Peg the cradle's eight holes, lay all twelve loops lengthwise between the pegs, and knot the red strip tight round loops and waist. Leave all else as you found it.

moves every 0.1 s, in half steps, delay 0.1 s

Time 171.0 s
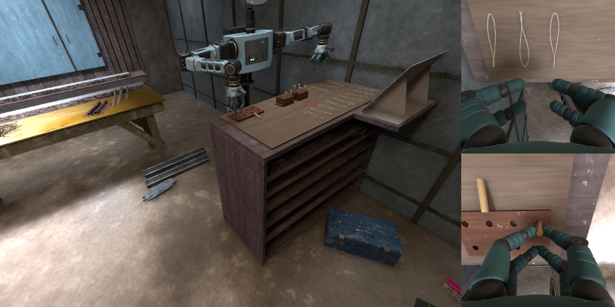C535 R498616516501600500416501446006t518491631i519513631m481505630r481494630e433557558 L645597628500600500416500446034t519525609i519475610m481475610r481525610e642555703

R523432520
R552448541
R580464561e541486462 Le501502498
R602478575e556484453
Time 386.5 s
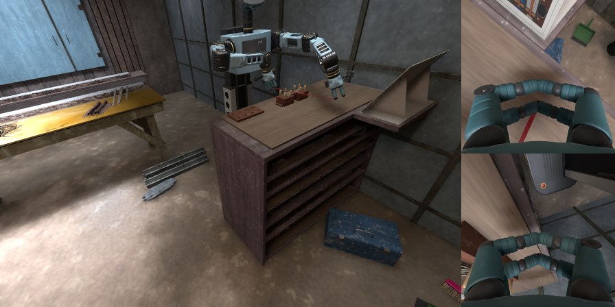C535 R556617589524594524470483594000t519497609i519506609m481505610r481495610e482556530 L639616521540591486468499405000t519504607i519495607m481495608r481505608e616555605

R486504522510500506500 L525496468492508476500
R487502520510500506500 L525494471492508476500
R492502516 L517494480
hold
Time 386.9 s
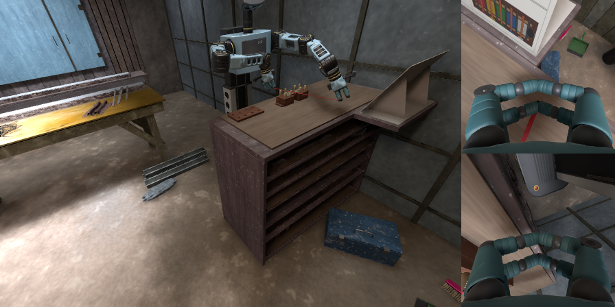C535 R554618592520593530471476593000t519497609i519506609m481505610r481495610e482557530 L644615515551584481464500407000t519504607i519495607m481495608r481505608e610557602

hold
hold
hold
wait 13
R502502497495500497500 L490504520504496509500
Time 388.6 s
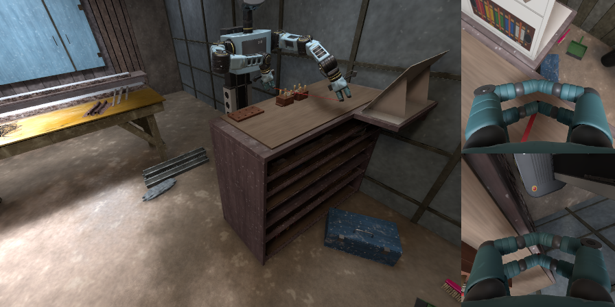C535 R553618593520593531471475593000t519497609i519506609m481505610r481495610e482558530 L644615514553583480464500407000t519504607i519495607m481495608r481505608e608558601

R506502490492500495500 L477510533506494520500
R509504487488500492500 L470512543508492529500
R511504486487498491500 L467512545508492531500
R511506486485498490500 L467510545511492531500
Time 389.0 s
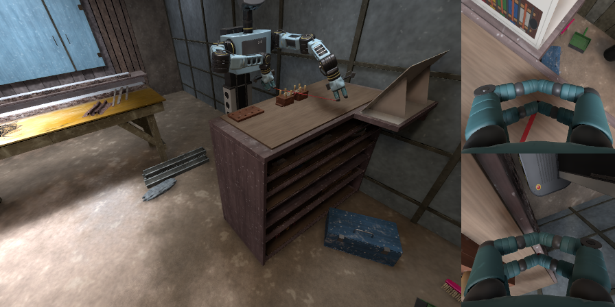C535 R555618591523594527471480594000t519497609i519506609m481505610r481495610e482557530 L641617519544588484467499406000t519504607i519495607m481495608r481505608e612557603

R510506485485500490500 L467510545511492531500
R510506485485500490500 L465510544512492534500
R510506485485500490500 L468514543510492533500
R509508487485500490500e508488503 L469518542511492531500
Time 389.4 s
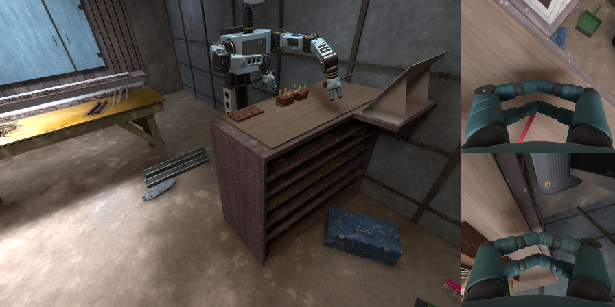C535 R557619588528594519469490595000t519497609i519506609m481505610r481495610e483557530 L635619526527596491471499404000t519504607i519495607m481495608r481505608e617556607

R508510488485500490500e504492500 L468524539509492530500
R508514488488500492500 L469532537509492527500
R508518488 L470536536505492525500
R508524488 L474538533507494523500
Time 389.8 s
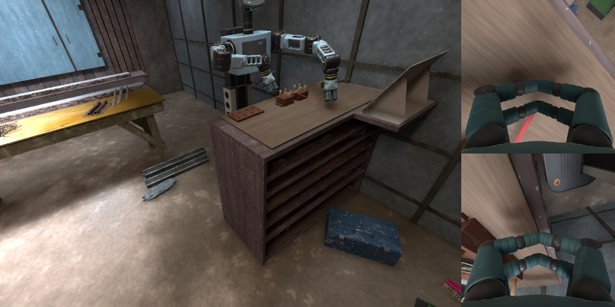C535 R558622585532594512469499595000t519497609i519506609m481505610r481495610e483556531 L629624532512599497476500403000t519504607i519495607m481495608r481505608e621559610

R505528492498500499500 L476538530506494520500i500517483m500518482
R504530493 L483526520505496515500t500494494i500511489m500511488r500489488
R503530495m500480479r500520479 Lt500506499i500497497m500497497r500503497
R502520497t500507492i500486486m500487486r500513486 L497502505t500512501i500486501m500486501r500514501
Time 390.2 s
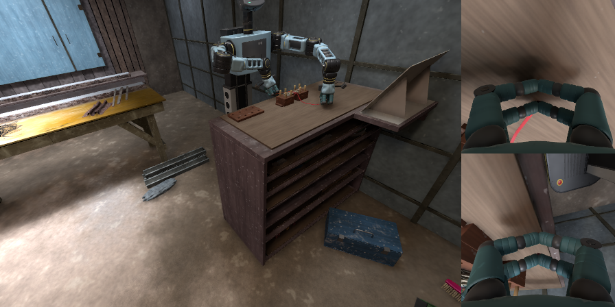C535 R560627583533594511469500595000t519497609i519506609m481505610r481495610e484558531 L626630536501600500479500402000t519505607i519495607m481495608r481506608e624563612

Rt500494498i500502495m500502495r500498495 Lt500513502i500485502m500484502r500516502
Rt500484500i500513499m500514499r500486499 Lt500511503i500488503r500512503
Ri500515501m500516500r500484500 Lt500506501m500494501r500506501
Rt500489502m500513502r500487502
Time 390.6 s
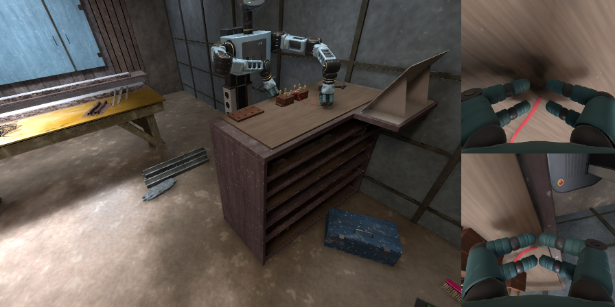C535 R560629583533594511469500595009t519486608i519512607m481512608r481488608e484560531 L625630536500600500479500402021t519519609i519481609m481480609r481520609e624563612

Rm500506501r500494501
hold
L498492503
L502462511
R497494501 L507428519
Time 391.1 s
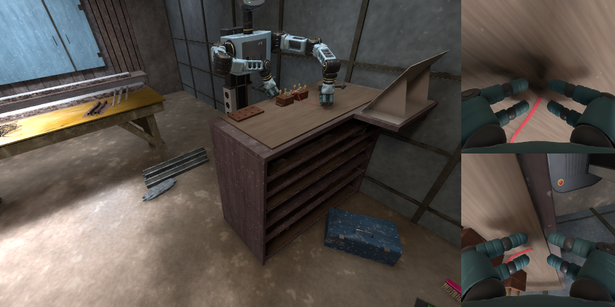C535 R560629583533594511469500595025t519479609i519520609m481520609r481480609e484560531 L625630536500600500479500402024t519521609i519480609m481479609r481521609e624563612

R490466496 L514410537
R483434489 L518410557
R472416477498498503500e457446501 L523422579
R464418463495494508500 L527432595
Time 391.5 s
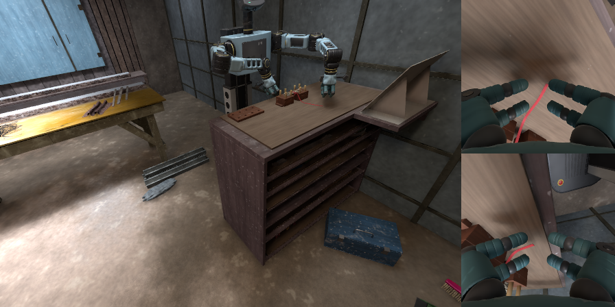C535 R559624582533594511469500595025t519479609i519520609m481520609r481479609e481557530 L627617541500600500479500402024t519521609i519480609m481479609r481521609e630556618

R456430443492488516500 L530440605
R448442429492484521500 L533442609
R445448420490482522500 L533444609
R442450416489480524500 L530444609
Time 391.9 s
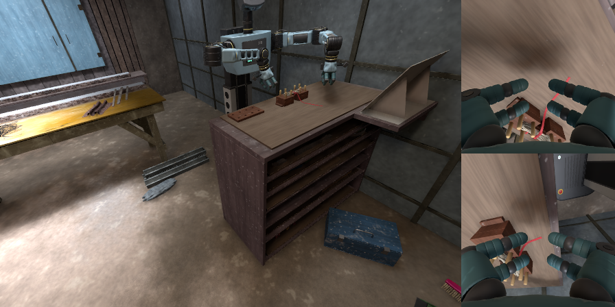C535 R551611573526596509464501593025t519479609i519520609m481520609r481479609e471549531 L633606558501600499479499402024t519521609i519480609m481479609r481521609e640551635

R442450413488480526500 L530444609
R442450413488480526500 L529446604
R441450415488480526500 L520462572
R445454420489482524500 L510480537
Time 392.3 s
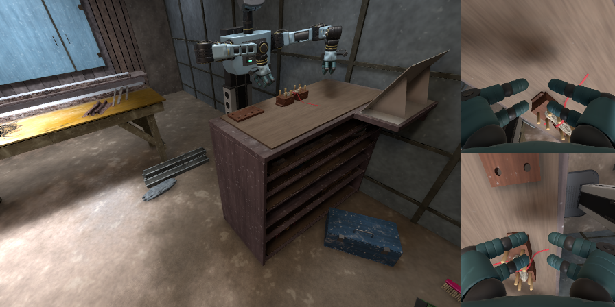C535 R541602558511599505453501588025t519479609i519520609m481520609r481479609e462545533 L638596577500600499479499402024t519521609i519480609m481479609r481521609e645549653

R460468444492488516500 L502494511
R479484470 Le498490499
hold
hold
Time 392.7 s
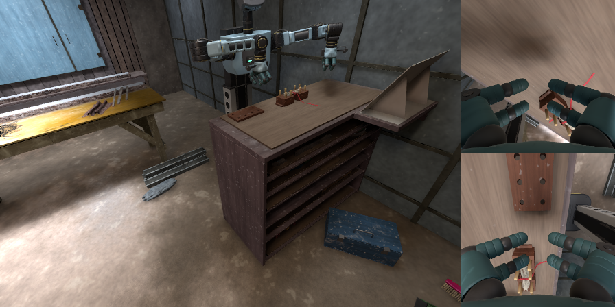C535 R534596547501600501446500584025t519479609i519520609m481520609r481479609e458544535 L640594581500600500479500402024t519521609i519480609m481479609r481521609e646548657

R499498502499500502500
hold
hold
hold
